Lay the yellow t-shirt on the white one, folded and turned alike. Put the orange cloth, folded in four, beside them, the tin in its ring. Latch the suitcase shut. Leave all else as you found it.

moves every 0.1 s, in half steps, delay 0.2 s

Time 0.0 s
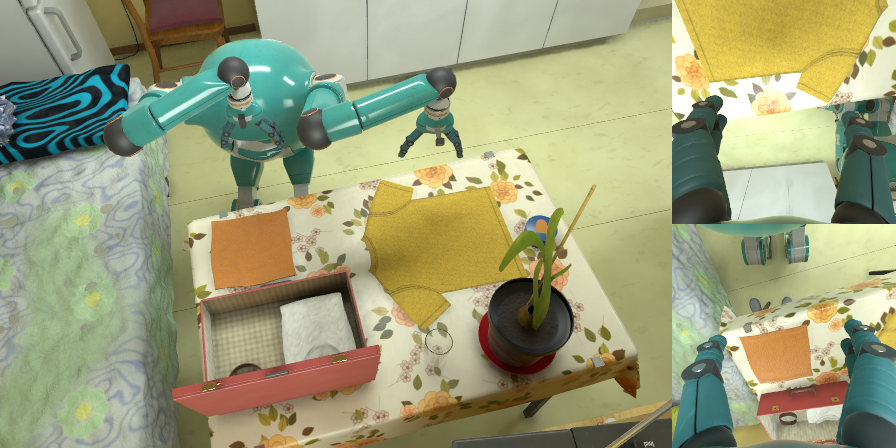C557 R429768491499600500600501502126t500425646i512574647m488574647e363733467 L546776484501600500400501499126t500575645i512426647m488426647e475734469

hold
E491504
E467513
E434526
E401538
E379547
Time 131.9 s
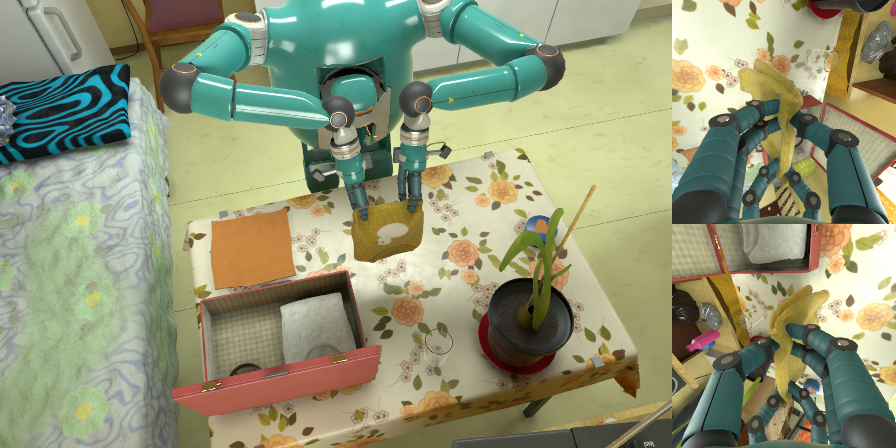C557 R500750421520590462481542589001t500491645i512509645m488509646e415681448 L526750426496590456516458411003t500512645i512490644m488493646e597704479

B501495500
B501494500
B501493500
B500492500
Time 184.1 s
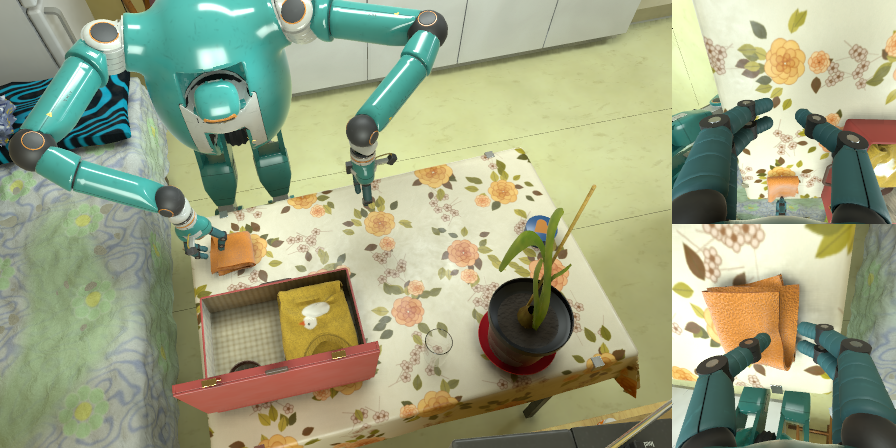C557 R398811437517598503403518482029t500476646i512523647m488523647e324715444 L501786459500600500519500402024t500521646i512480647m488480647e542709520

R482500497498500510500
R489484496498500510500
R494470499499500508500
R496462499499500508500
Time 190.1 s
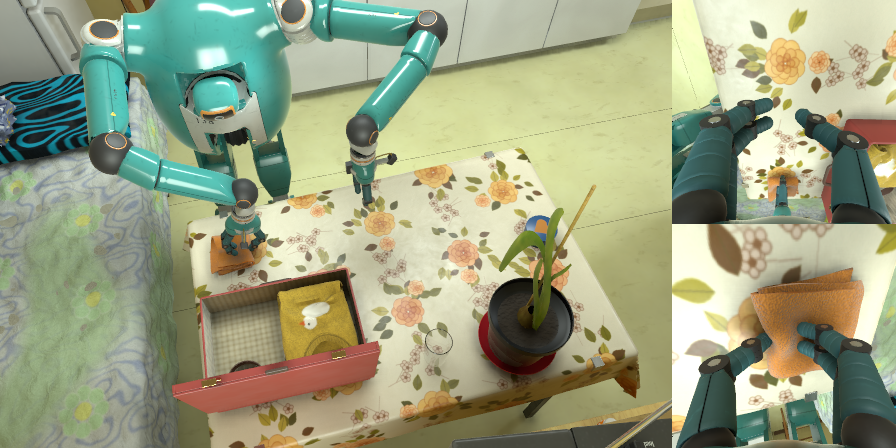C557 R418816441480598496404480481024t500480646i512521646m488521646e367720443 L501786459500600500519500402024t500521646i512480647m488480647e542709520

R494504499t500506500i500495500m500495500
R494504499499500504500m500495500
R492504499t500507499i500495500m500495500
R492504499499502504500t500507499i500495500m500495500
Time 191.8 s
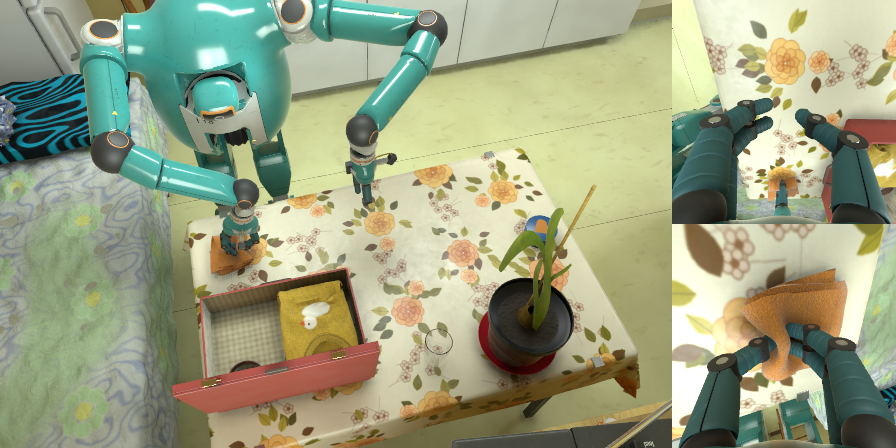C557 R415816440474597495405474482005t500487645i512509646m488509646e368719443 L501786459500600500519500402024t500521646i512480647m488480647e542709520

R498488500
R494474499500500498500t500529483
R490468498
R486466497500500498500
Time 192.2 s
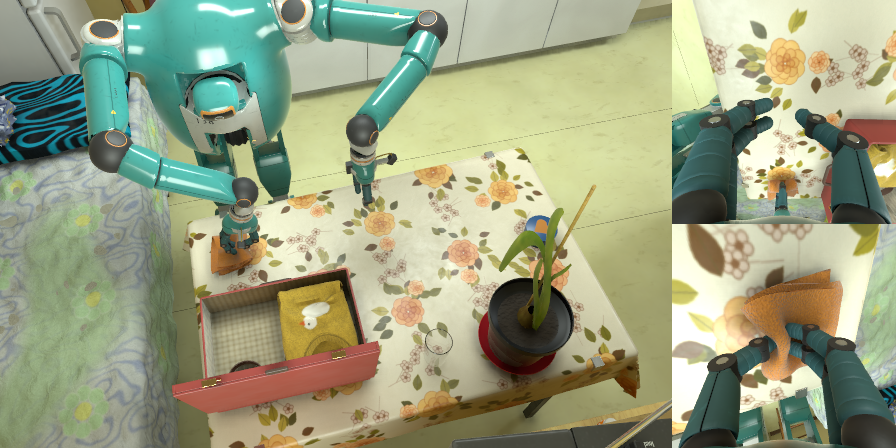C557 R415813440475597495405475482005t500487645i512509646m488508646e366717443 L501786459500600500519500402024t500521646i512480647m488480647e542709520

R484466497
R483464495500500498500
R483464495502500498500
R481464492502500498500
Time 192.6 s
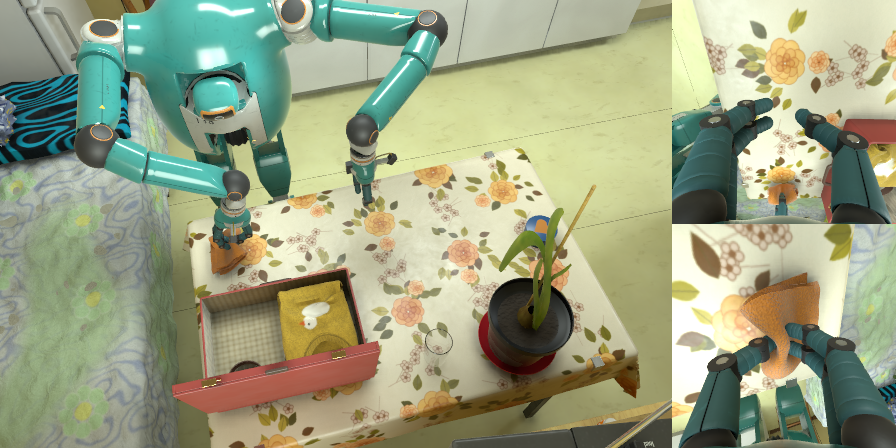C557 R411805439477597495405476482005t500487645i512509646m488508646e361711442 L501786459500600500519500402024t500521646i512480647m488480647e542709520

R481464492500500498500e476466499
R483462493500500498500
R487458493
R487458493502500498500
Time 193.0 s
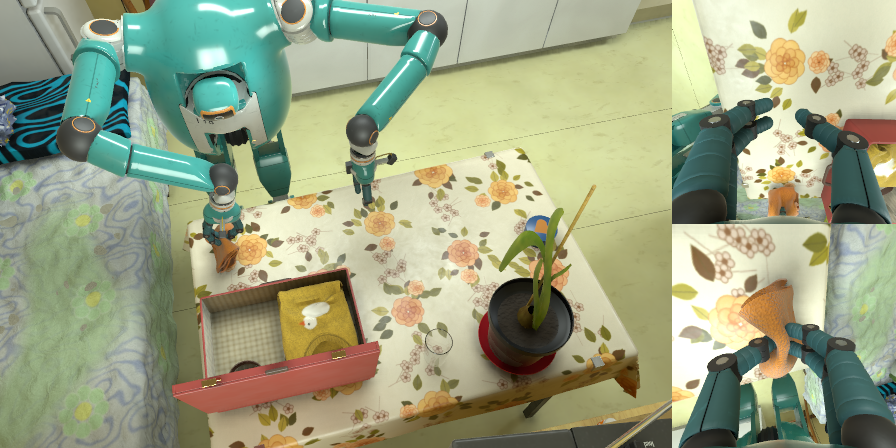C557 R407796438478597496404478482005t500486645i512509646m488508646e355704441 L501786459500600500519500402024t500521646i512480647m488480647e542709520

R492456490
R496460491500500498500
R499474496
hold
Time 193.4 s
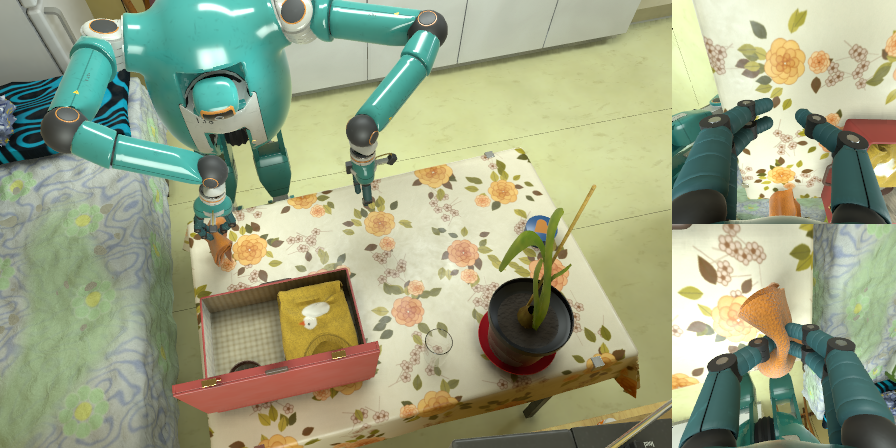C557 R406787436480598496404479481005t500486645i512509646m488508646e350698442 L501786459500600500519500402024t500521646i512480647m488480647e542709520

hold
hold
hold
hold
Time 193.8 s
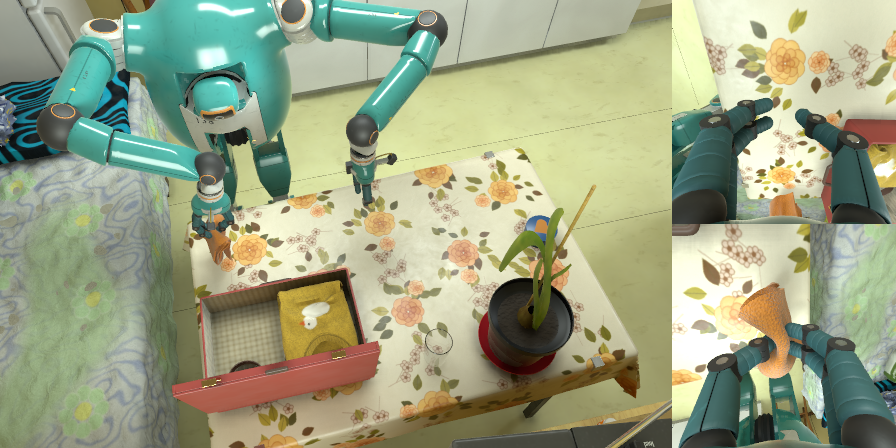C557 R406786436480598496404479481005t500486645i512509646m488508646e350697442 L501786459500600500519500402024t500521646i512480647m488480647e542709520

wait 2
R500498498 L500498498
Re497500493 Le502496498
R500496500 L500498500
Re495508483 Le506504499
R500492498498500500500e492506480 L500492498498500500500e508506500
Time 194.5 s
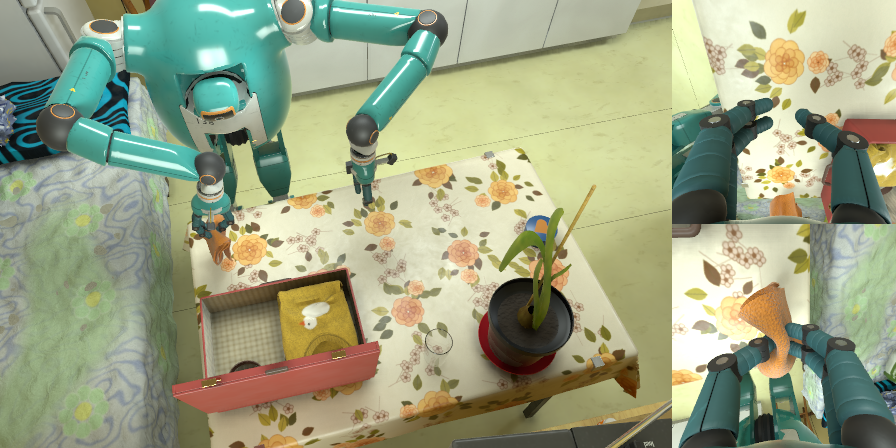C557 R405786436479598497404479481005t500486645i512509646m488508646e350698441 L501786459500600501519501402024t500521646i512480647m488480647e542709519

Re492518476 Le509512498
Re492512480 Le508508501
R502494500e492518480 Le506514501
Re492524480 L498500502e506518501
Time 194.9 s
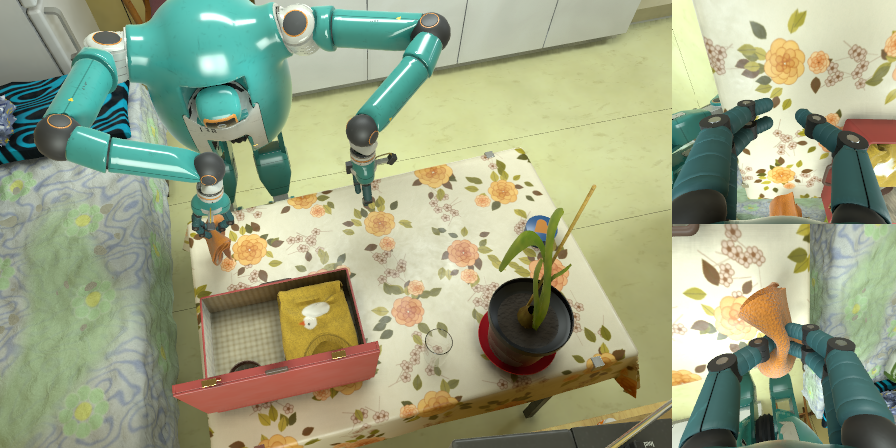C557 R405786435480598496404479481005t500486645i512509646m488508646e348701436 L502785459500600500519500402024t500521646i512480647m488480647e544711519

Re491524482 Le504518503
Re491528484 Le504524503
Re492526486 Le502524502
R500498500e494524491 L500498500e501524504
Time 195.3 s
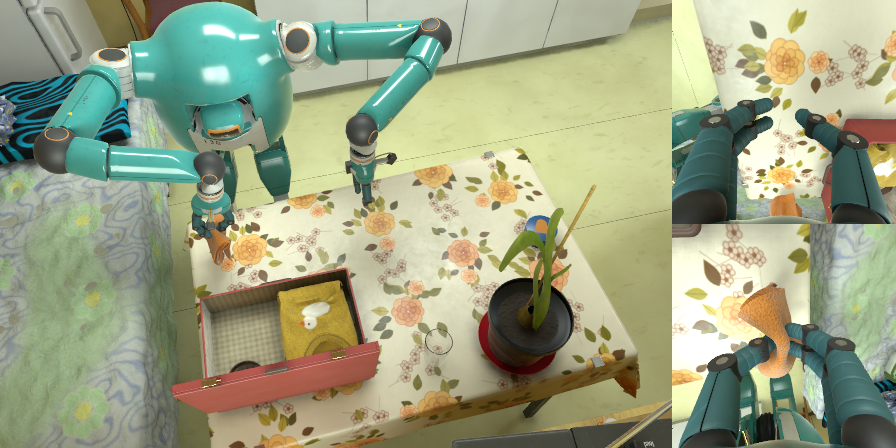C557 R405786436480598496404479481005t500486645i512509646m488508646e346707432 L501786459500600500519500402024t500521646i512480647m488480647e545716520

Re494530491 Le502530502
Re495526493 L500500500e500528502
Re495526495 Le500528502
Re495530495 Le500532502
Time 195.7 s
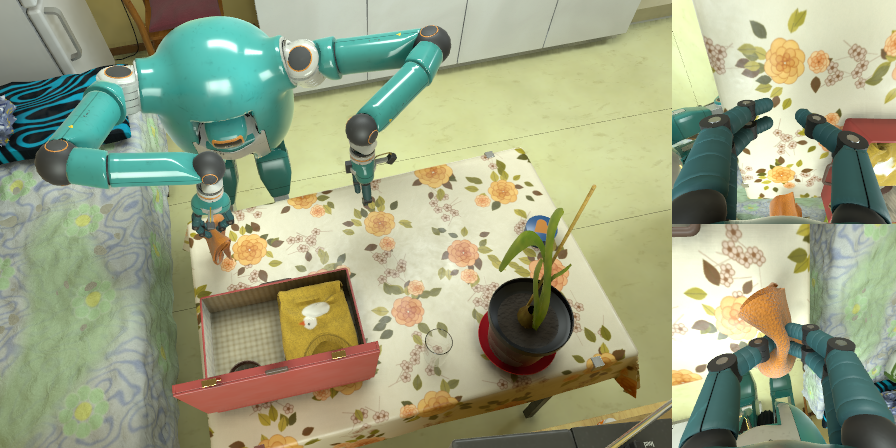C557 R405785436480598496404479481005t500486645i512509646m488508646e345713430 L501785459500600500519499402024t500521646i512480647m488480647e545721520

Re496528497 Le500534502
Re496528497 L500500500e500536500
R500500500e496524497 Le500532498
Re498520500 L500502500e500528498
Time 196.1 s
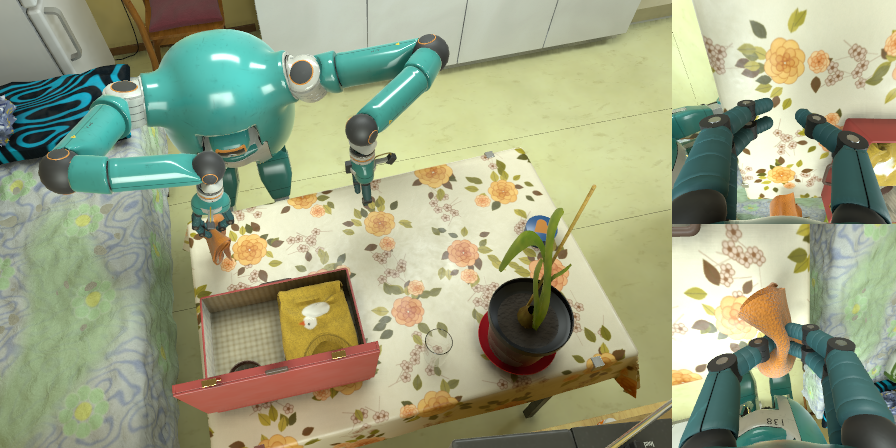C557 R405786436480598496404479481005t500486645i512509646m488508646e344719429 L501786459500600499518499402024t500521646i512480647m488480647e545729521

R502502500e498518500 Le500524498
Re498516500 Le500522498
R500500500
Re498510500 L500502502e500514498
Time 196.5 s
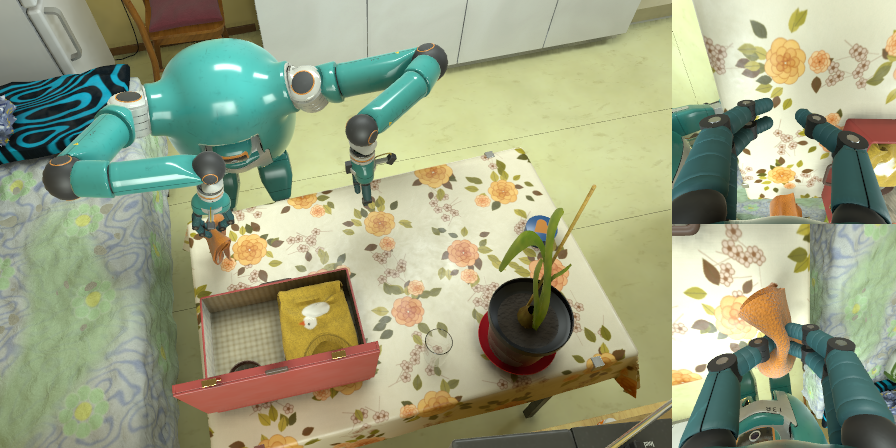C557 R406786436480598496404479481005t500486645i512509646m488508646e344723429 L501786459500600499518499402024t500521646i512480647m488480647e545734520

R500504500 L500504500e500512498
R500504500502500500500 L500504500e500508498
hold
hold
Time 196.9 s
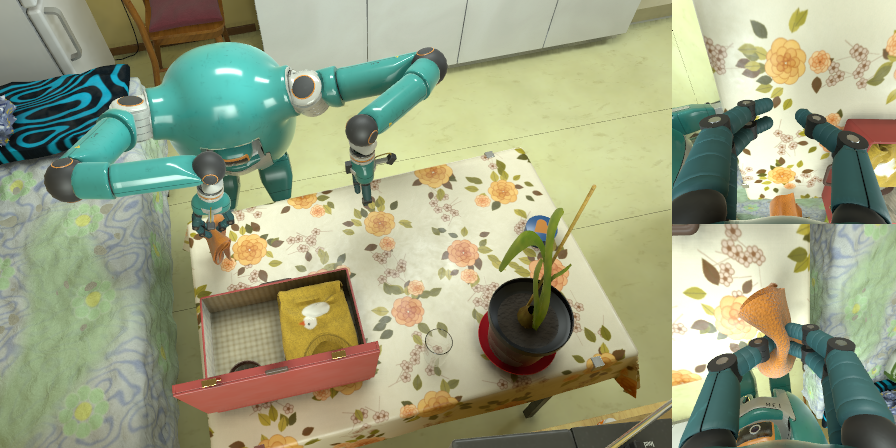C557 R406786436479598496404479481005t500486645i512509646m488508646e344725429 L501786459500600500518500402024t500521646i512480647m488480647e545736520

hold
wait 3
R480496478498500500500
R459490456
R454488442498502500500
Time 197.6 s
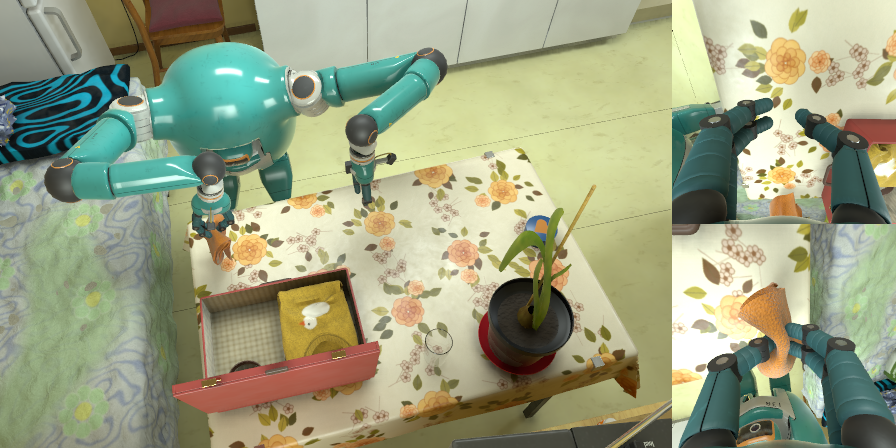C557 R404786434479598495404479481005t500486645i512509646m488508646e342725429 L502786459500600500518500402024t500521646i512480647m488480647e545737520

R457490437
R462490434498500500500
R466492431496500499500
R471492427
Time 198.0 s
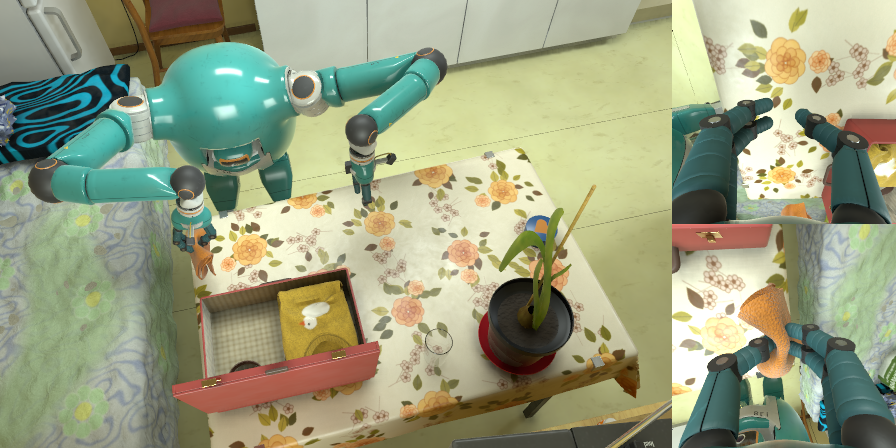C557 R395783420480598495404479482005t500486645i512509646m488508646e332727431 L501786459500600500518500402024t500521646i512480647m488480647e545737520

R476492424496500501500e494502501
R482494425e502502498
R487494428e509504496
R491496429496500499500e516506493
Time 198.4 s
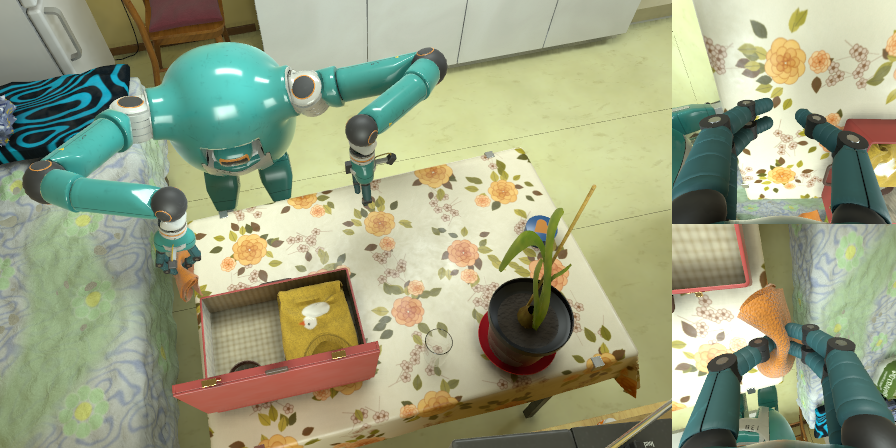C557 R389781404480598493404479483005t500486645i512509646m488508646e330728431 L501786459500600500518500402024t500521646i512480647m488480647e545736520

R495498430e520508492
R502500435496500501500e528506491
R509498443
R514498448496500499500
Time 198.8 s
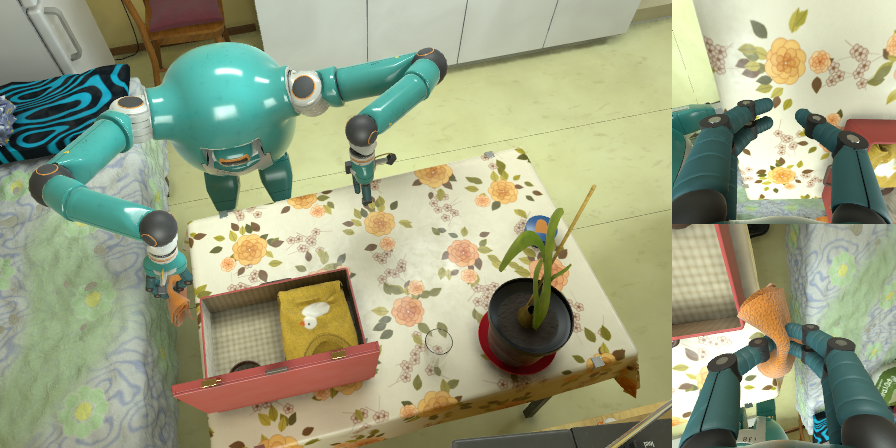C557 R388781388480598491404478483005t500486645i512509646m488508646e335729429 L501786459500600500518500402024t500521646i512480647m488480647e545737520

R519502453496500499500
R527504462
R534504472496500499500
R542504483
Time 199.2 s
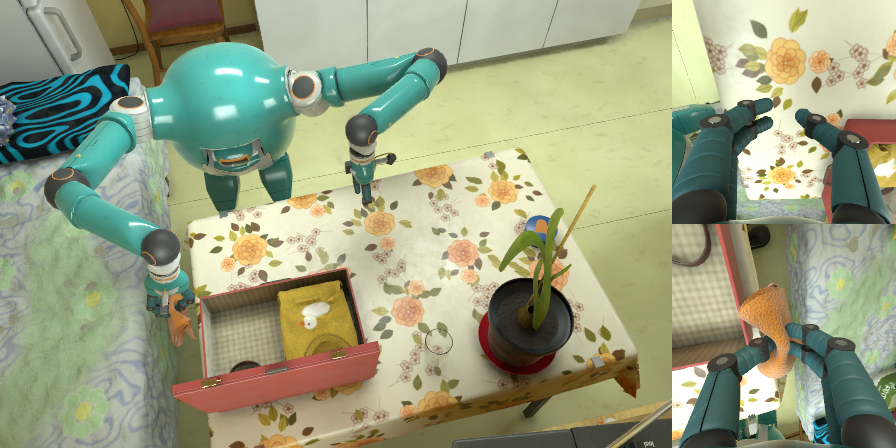C557 R392781378480597490404478483005t500486645i512509646m488508646e344731427 L501786459500600500518500402024t500521646i512480647m488480647e545737520

R546506492496500501500
R546508503
R543510508498500502500
R541512510
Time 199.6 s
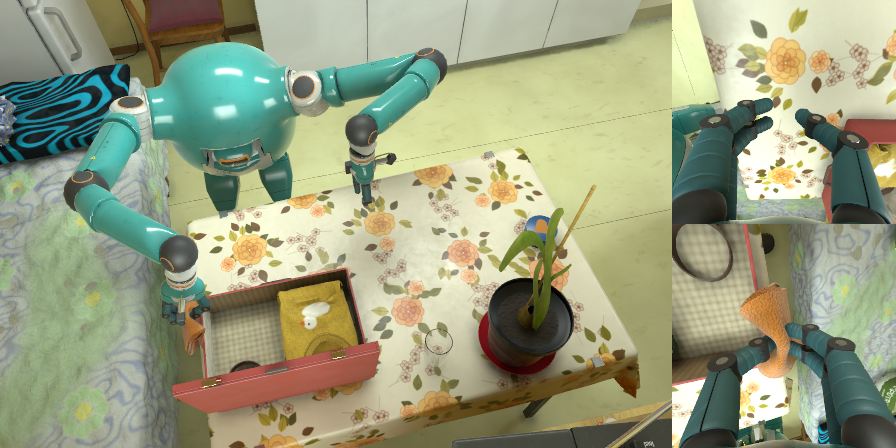C557 R402782375479597487404478484005t500487645i512509646m488508646e354732426 L501786459500600500518500402024t500521646i512480647m488480647e545737520

R543512510499500504500
R543512510
R539510509500500502500
R523506506
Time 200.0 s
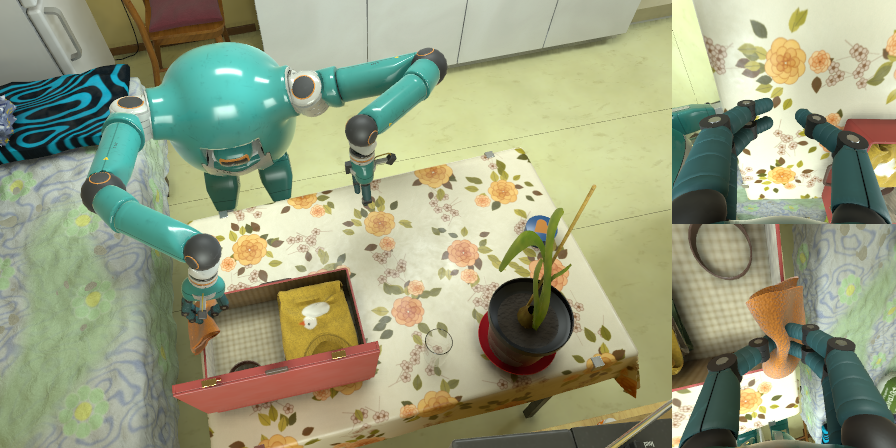C557 R412785378477597487404475484005t500487645i512509646m488508646e363734426 L501786459500600500518500402024t500521646i512480647m488480647e545737520

hold
R500500500
hold
R502502500
R510506502
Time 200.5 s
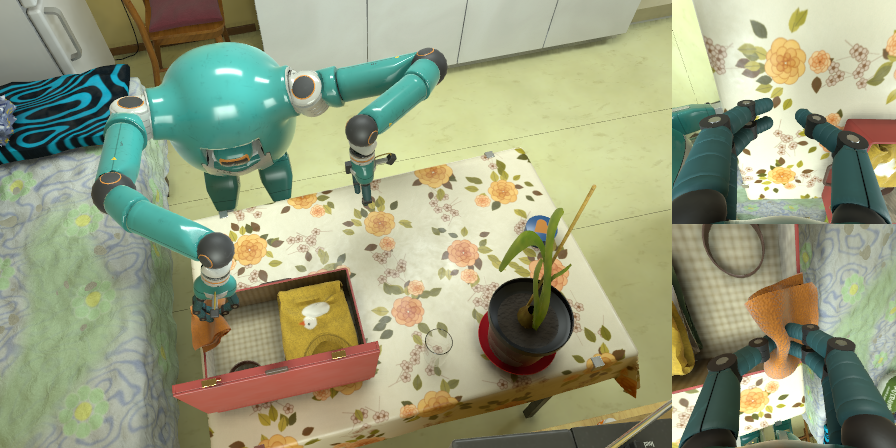C557 R414786378477596487404475484005t500487645i512509646m488508646e366734427 L501786459500600500518500402024t500521646i512480647m488480647e545737520

R518512503
R522516504
R524518504502500498500
R522520504
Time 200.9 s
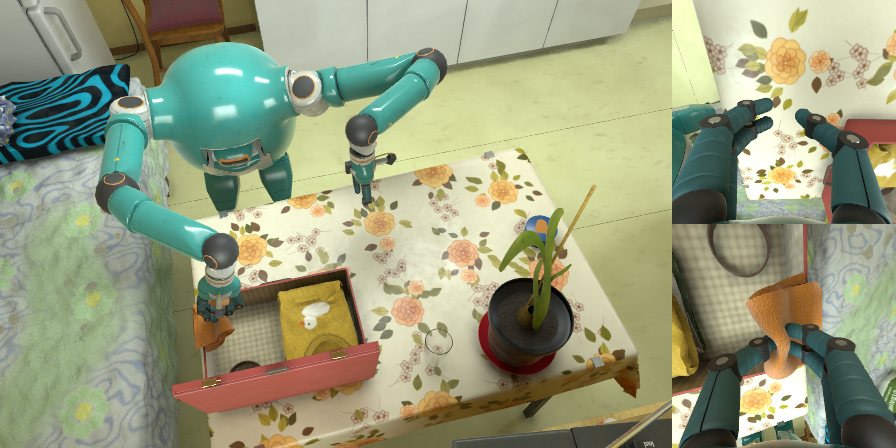C557 R418788379477596487405475484005t500487645i512509646m488508646e369736427 L501786459500600500518500402024t500521646i512480647m488480647e545737520

R520522504
R518522501500500498500
R518522503
R518526503
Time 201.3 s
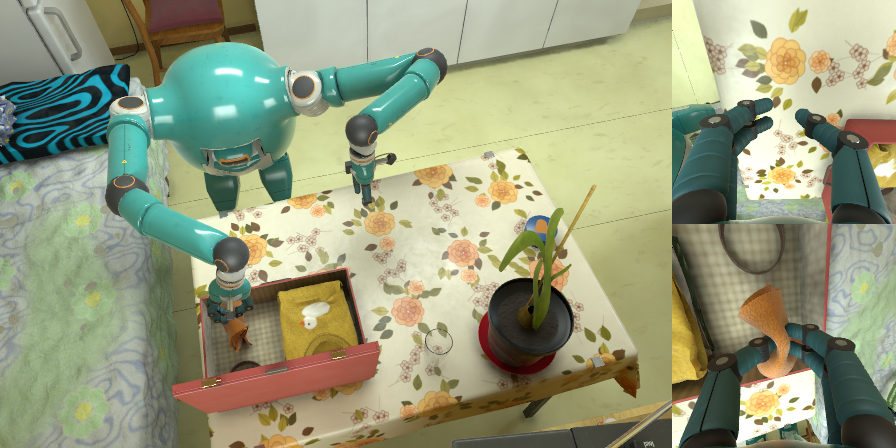C557 R422792380478597488404476484005t500487645i512509646m488508646e373738427 L501786459500600500518500402024t500521646i512480647m488480647e545737520

R516528503502500498500
R514528503
R512528502
R512532502500500498500
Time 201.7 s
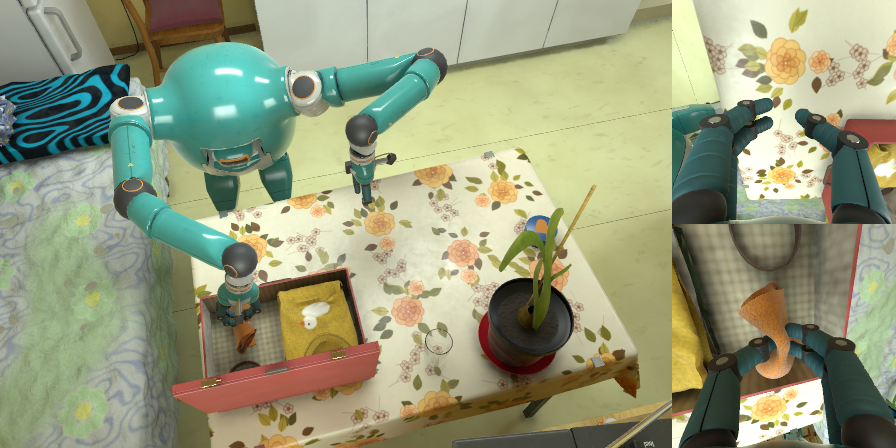C557 R426798380479597489404478483005t500487645i512509646m488508646e376742427 L501786459500600500518500402024t500521646i512480647m488480647e545737520

R512534502
R510536502500500498500
R508536501
R506538501502500498500
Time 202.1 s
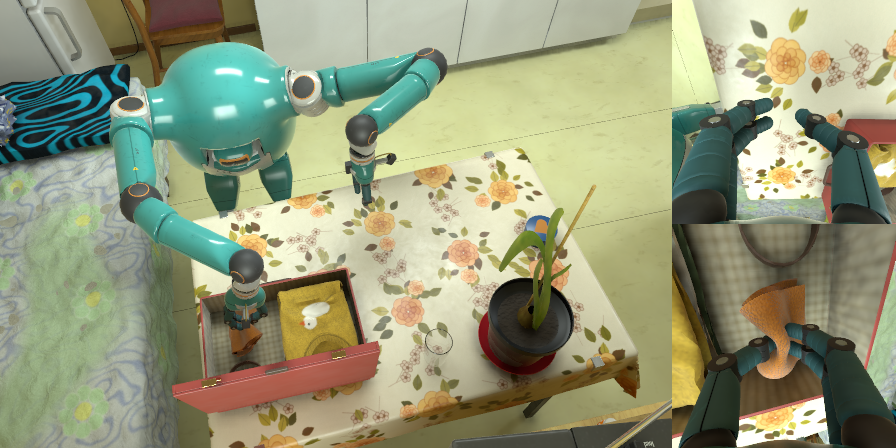C557 R428806381480597490404479483005t500487645i512509646m488508646e377746427 L501786459500600500518500402024t500521646i512480647m488480647e545737520

R504538501
R502524500
hold
R500504500
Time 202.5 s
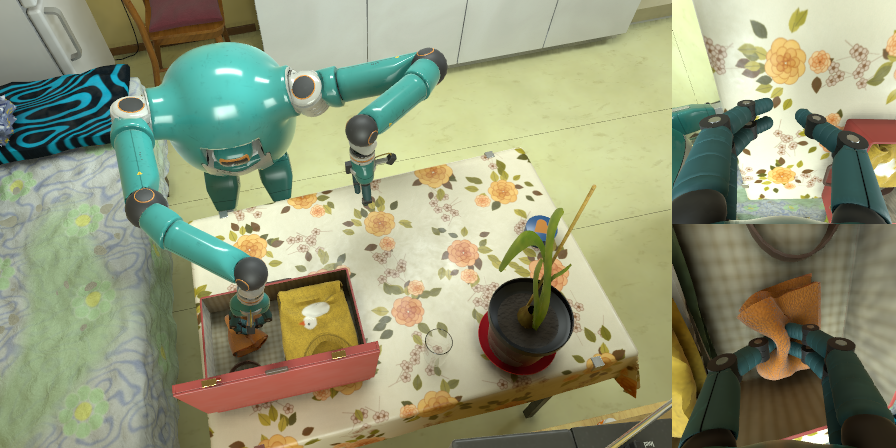C557 R429813381481598491404479483005t500486645i512508646m488508646e378750427 L501786459500600500518500402024t500521646i512480647m488480647e545737520

hold
Ri500479489m500478489
R502504500501500496500t500520489i500487493m500487493
R506502501501500494500t500502497i500504499m500504499
R508502501501500494500t500488500i500516501m500516501
R508500501501500492500t500486501i500517501m500517501
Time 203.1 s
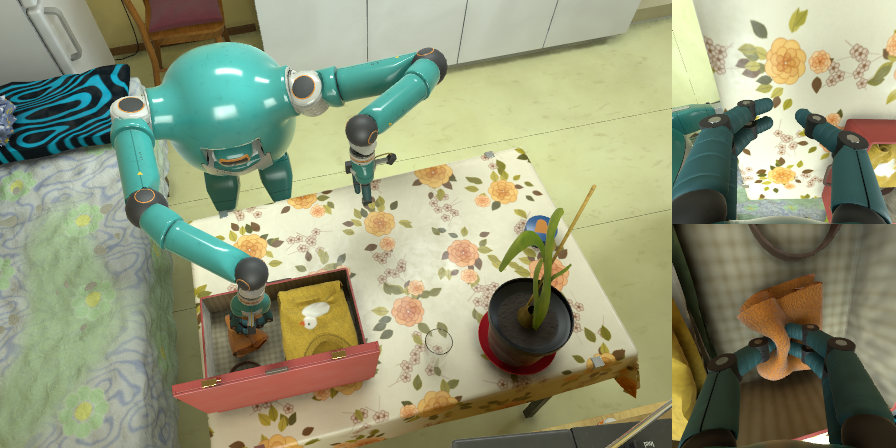C557 R430812381482598491403481483006t500486645i512509646m488509646e378750427 L501786459500600500518500402024t500521646i512480647m488480647e545737520

R506500501504500491500t500486501i500517501m500516501
R506498499502500488500t500494500i500513500m500513500
R506498499503500486500t500499500m500509500
R506498501503500484500i500505500m500506500
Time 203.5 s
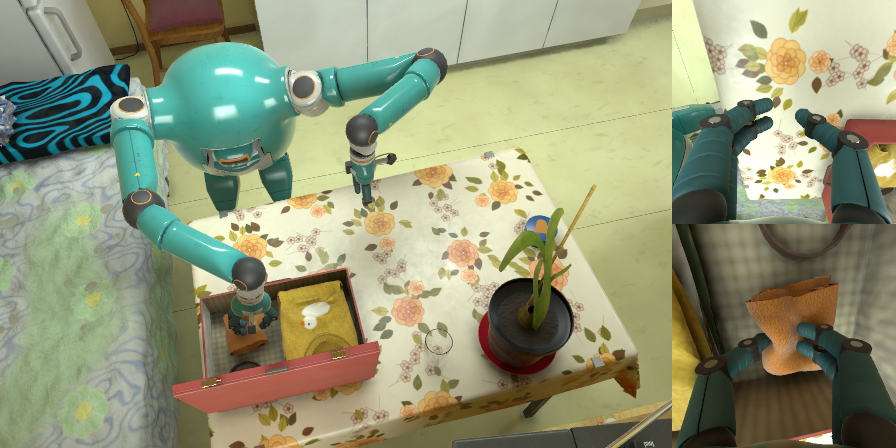C557 R432812382488599492402487482036t500472646i512526646m488525646e376750426 L501786459500600500518500402024t500521646i512480647m488480647e545737520

R506498501503498486500
R506496501503498486500i500500501m500501501
R510494502503498482500i500498501m500499501
R510490502504500478500i500496501m500497501
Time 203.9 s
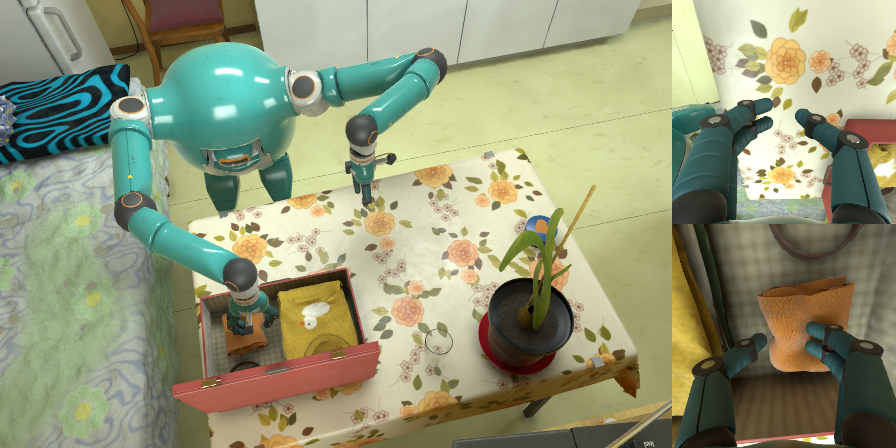C557 R434812382499600494402498481043t500472645i512532646m488532646e370750425 L501786459500600500518500402024t500521646i512480647m488480647e545737520

R512488502504500476500i500495500m500495500
R510488502504498478500i500496500m500495500
R506476501503498486500i500497500m500496500
R504460503
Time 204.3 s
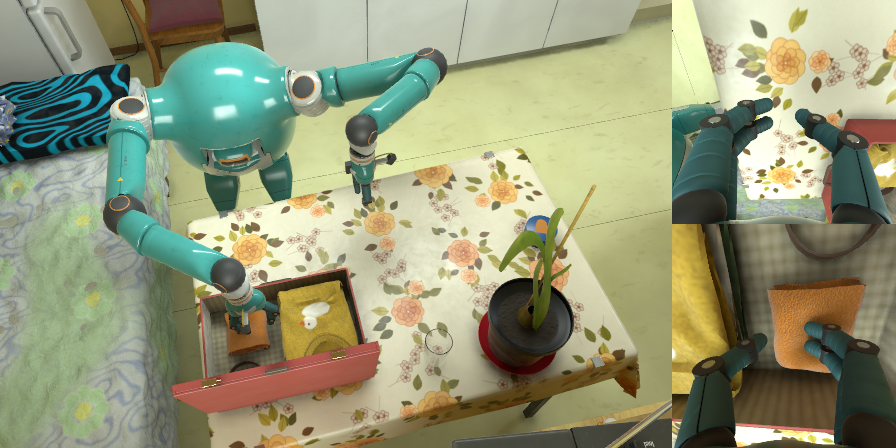C557 R436809383515599497403514481039t500472646i512529647m488529647e363751423 L501786459500600500518500402024t500521646i512480647m488480647e545737520

R503454505
R501458504
R500474502
hold
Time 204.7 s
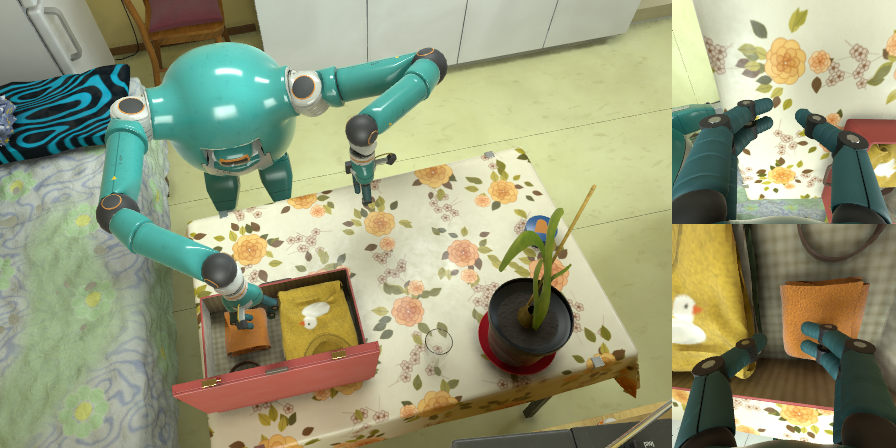C557 R437801383519598498404518480037t500472646i512527647m488526647e363747423 L501786459500600500518500402024t500521646i512480647m488480647e545737520

hold
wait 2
E502498
E518484
E548460
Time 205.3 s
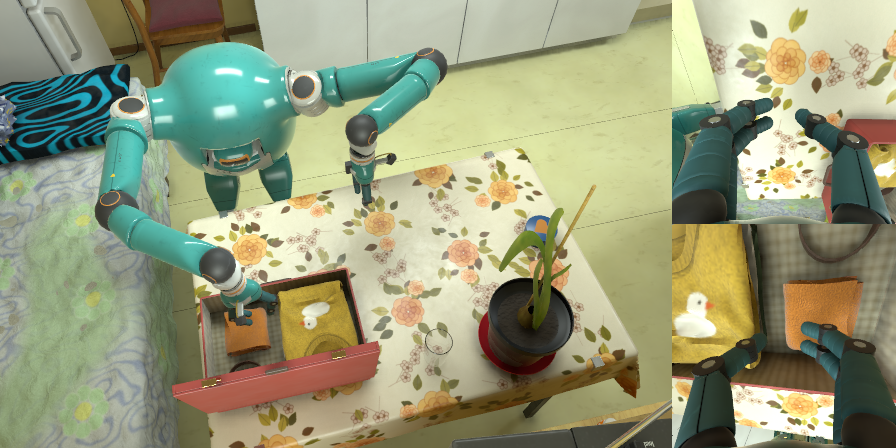C557 R437799383519598498404518481037t500472646i512527647m488526647e363747424 L501786459500600500518500402024t500521646i512480647m488480647e545737520

E580433
E602415
E605413
E588427
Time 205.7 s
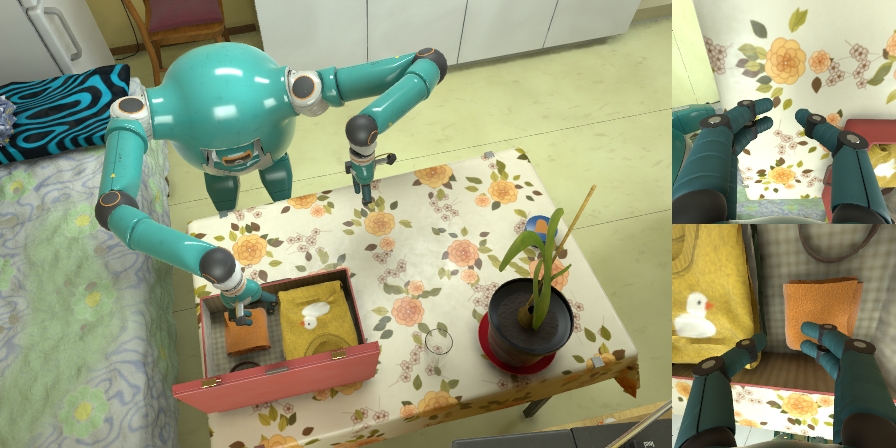C557 R437799383519598498404518481037t500472646i512527647m488526647e363747424 L501786459500600500518500402024t500521646i512480647m488480647e545737520

E555454
hold
hold
hold
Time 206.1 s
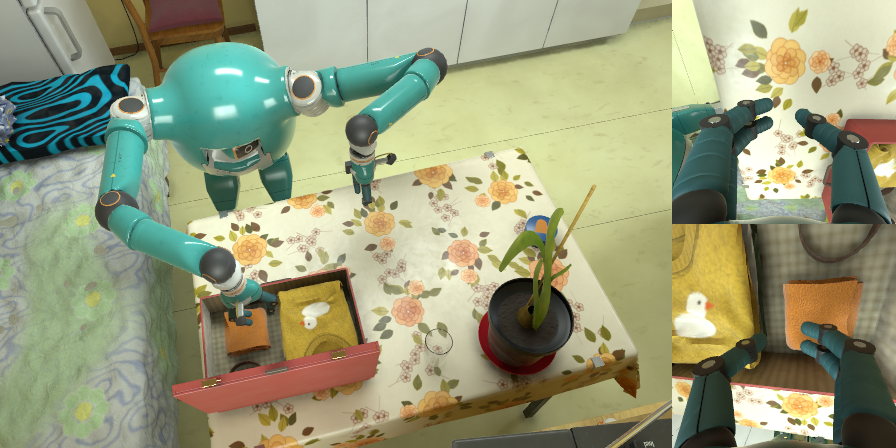C557 R437799383519598498404518481037t500472646i512527647m488526647e363747424 L501786459500600500518500402024t500521646i512480647m488480647e545737520

hold
hold
hold
R496476501499500501500 L524498504499484501500t500503500i500496500m500496500
R490454504496502504500 L548496506496470501500t500512500i500488500m500488500
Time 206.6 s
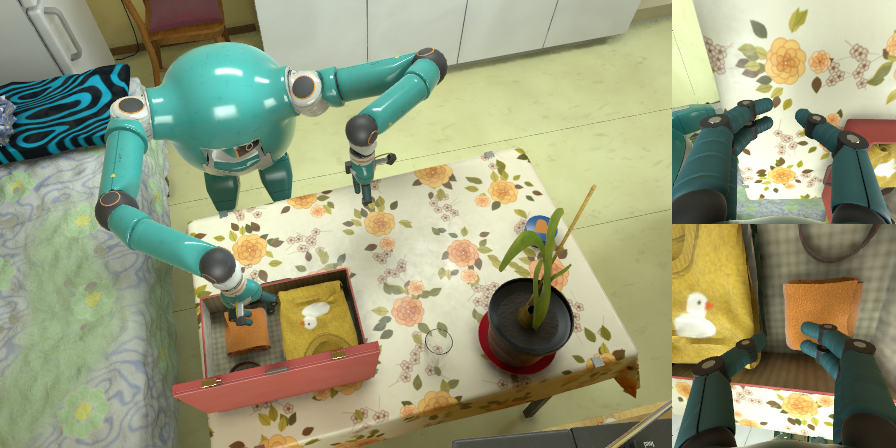C557 R437799383519598498404518481037t500472646i512527647m488526647e363747424 L501786459500600500518500402024t500521646i512480647m488480647e545737520

R486446509494502506500e492460506 L558494507493466501500t500520500i500480500m500480500
R483454509496500504500 L558494507493468501500t500525500i500475500m500475500
R476460510496500504500 L558496504494468500500t500527500i500473500m500472500
R473464513496500504500 L559496503494466500500t500523499i500476499m500475499
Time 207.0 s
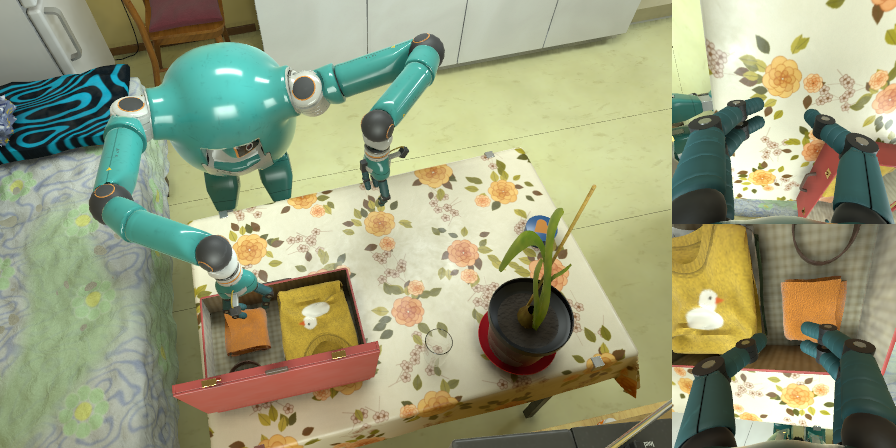C557 R434789385515599494403514481037t500472646i512526647m488526647e361740425 L513785460499600496541496409060t500539646i512462647m488463647e543731532

R470468516494500503500 L559498503494466503500t500516499i500484499m500484499
R469472520494502503500 L561498501494466503500
R466476523496502504500 L561498501494466500500
R463480526496500504500 L561498501494468500500t500501500
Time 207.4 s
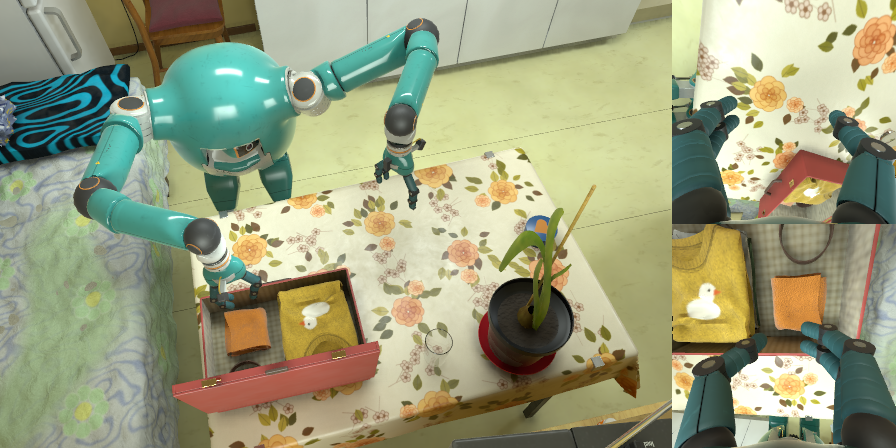C557 R428781388513599490402511481037t500472646i512526647m488526647e353735425 L526785460500600492564494423106t500562646i512439647m488439647e540727539

R462484530496500504500 L561500499494468500500
R462488533494500506500 L561500499494466500500
R462492538494500506500 L564500498493466501500
R462494544496500504500 L564500498493466501500
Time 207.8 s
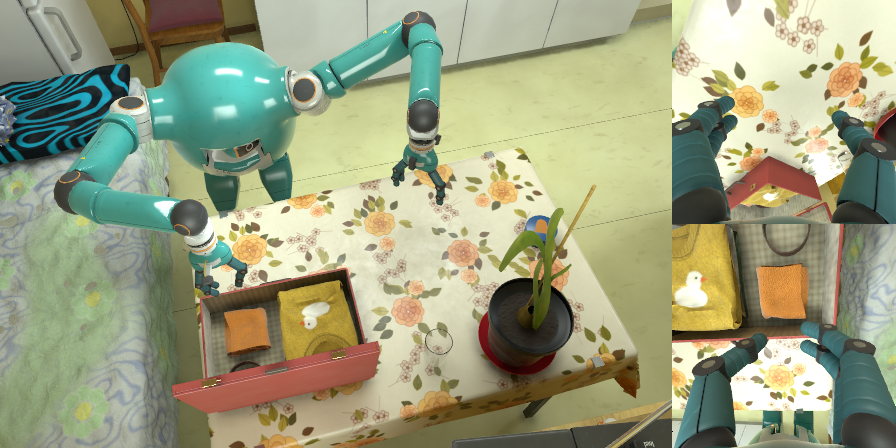C557 R419778395509598485402507481037t500472646i512526647m488526647e344731427 L540785460502599488581491442108t500563645i512438647m488438646e538725543

R462496547496500504500 L561502499494468500500
R463498551496502504500 L561502496494468500500
R465502558496502504500e460486514 L561502496494466500500
R469504557496500504500e466486514 L561504496494466500500
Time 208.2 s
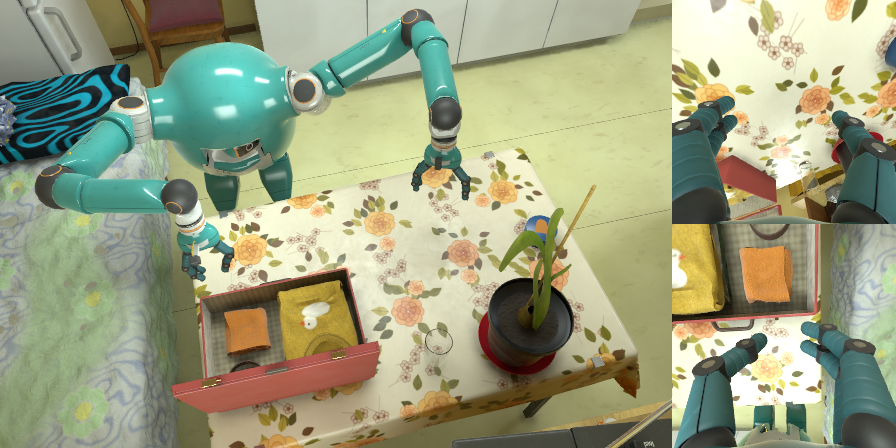C557 R410777405506598481402503481037t500472646i512526647m488526647e334729429 L554785459505599484593490465108t500564645i512438647m488438646e538725543

R482504535 L559504494494466500500
R494502511 L559506494494468500500
L559506494493468501500
L558506493493466501500
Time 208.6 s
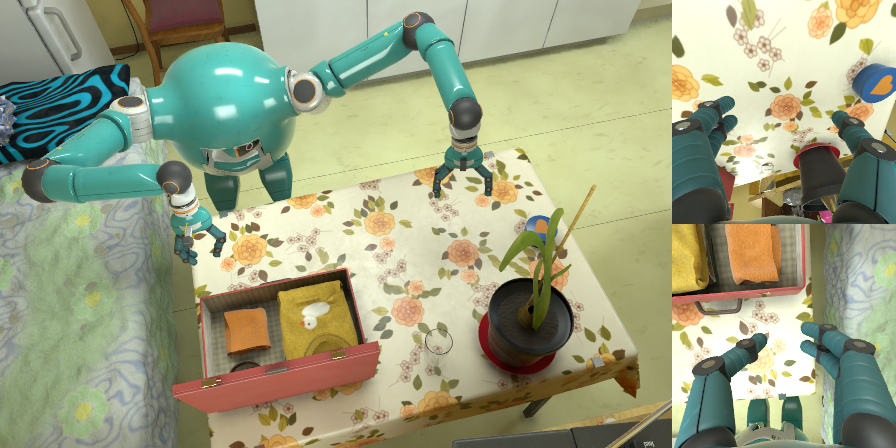C557 R406778413504598479402500481037t500472646i512526647m488526647e329727431 L568786458508598482599490491108t500564645i512438647m488438646e539726540

L557506494494466500500
L555506493494466500500
L552508493494466500500
L552508493494468500500
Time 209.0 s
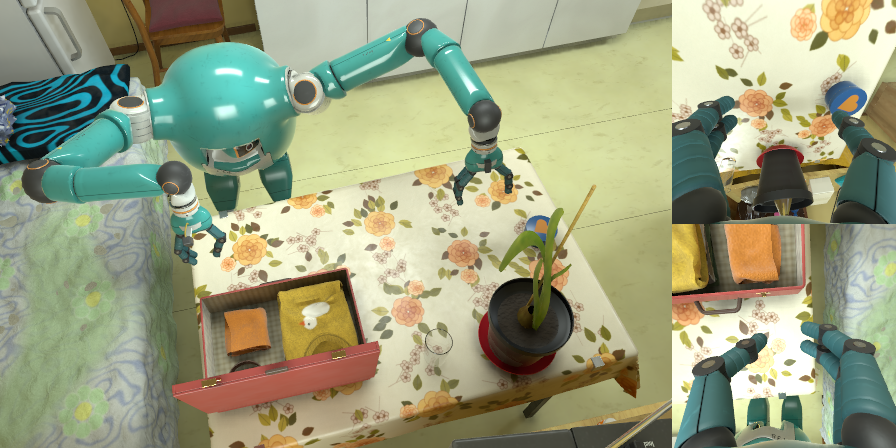C557 R406778413504598479402500481037t500472646i512526647m488526647e329727431 L581787457512597480598491517108t500564645i512438647m488438646e541728536

L552510493494468500500
L549510493493466501500
L548510491493466501500
L547512493494466500500
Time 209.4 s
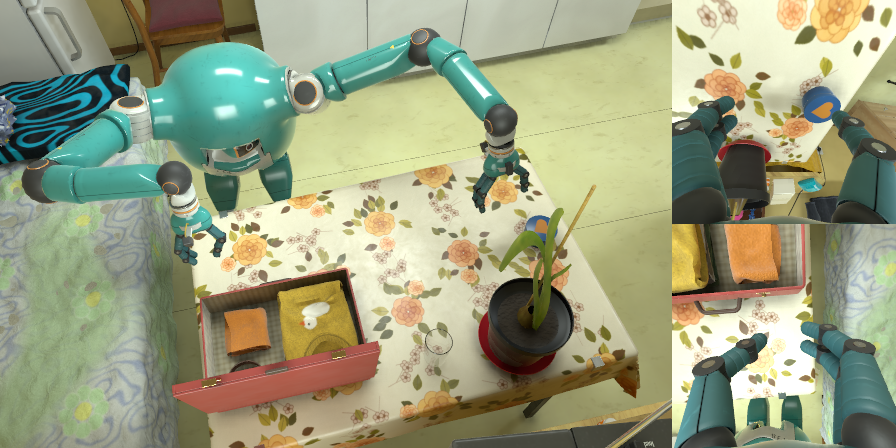C557 R406778413504598479402500481037t500472646i512526647m488526647e330727431 L592790455516596479590494542108t500564645i512438647m488438646e543732531

L544514493494466500500
L542512491494468500500
L540512491494468500500
L537514491494466500500
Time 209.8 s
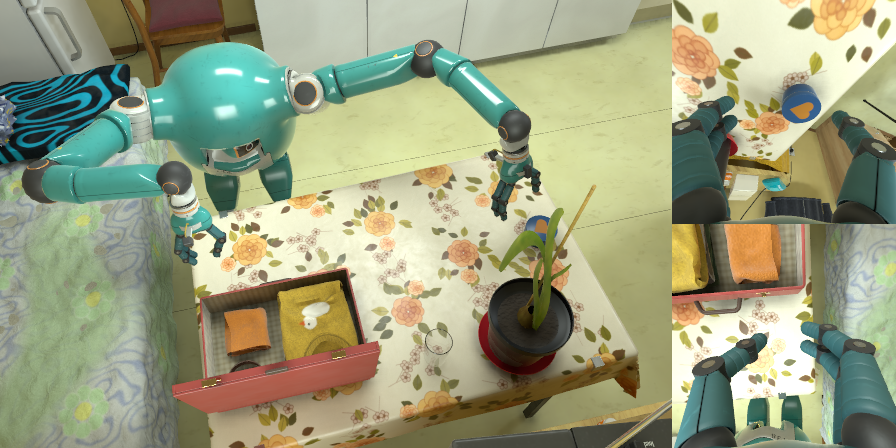C557 R406778413504598479402500481037t500472646i512526647m488526647e330727431 L602792453521596480577496564108t500564645i512438647m488438646e545737525

L534516491493466501500
L531516491493470501500
L518508496497482500500
hold
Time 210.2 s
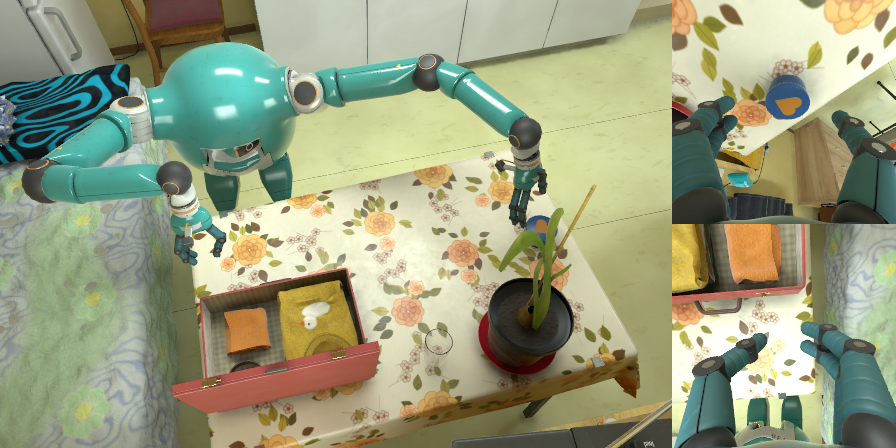C557 R406778413504598479402500481037t500472646i512526647m488526647e330727431 L610796451525595482558501581108t500564645i512438647m488438646e546742519

L500500500
L500500500
hold
hold
L501498499
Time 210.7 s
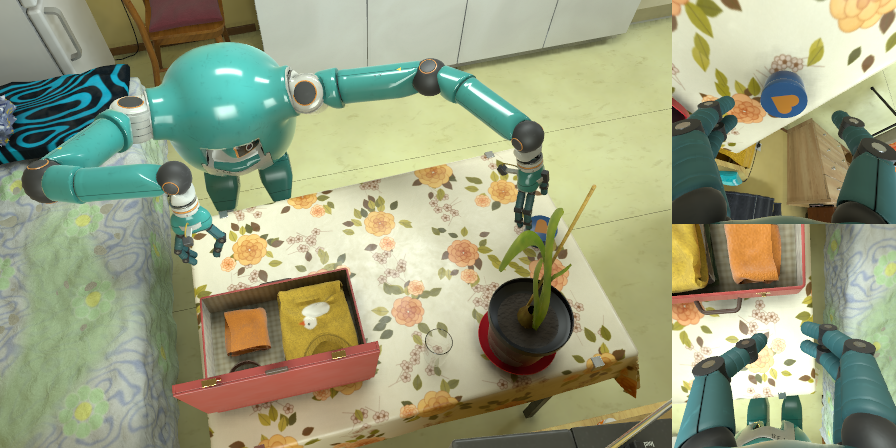C557 R406778413504598479402500481037t500472646i512526647m488526647e330727431 L611796451525595482556500583108t500564645i512438647m488438646e546743518

hold
hold
hold
L513516493t500496500i500502500m500502500
L525534486t500488501i500508501m500508501
